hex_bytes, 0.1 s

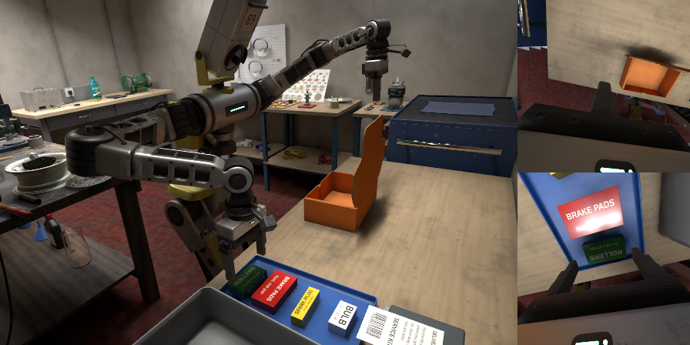R -55 442 578, 0 100 0, -60 0 -80, 96. L 386 189 1089, 5 100 -3, -55 0 -84, 0. Base. Camera 508, -2 37 93, 100 6 0

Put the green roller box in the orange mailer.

8008008008008008001F9800800800800800800FFF800800800
